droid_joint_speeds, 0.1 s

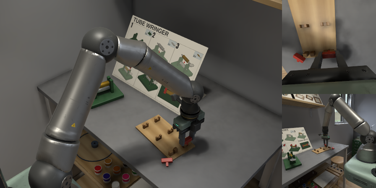R joints -19 38 -37 105 30 47 64, 542 -81 901, 0 0 -100, 99 -12 0, 39. Torso joints 514. Camera -186 -593 1823, 54 56 -63, 72 -70 0

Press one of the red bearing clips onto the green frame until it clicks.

[-0.13, -0.26, -0.17, -0.05, -0.20, 0.28, 0.15, 0.74, 0.001]
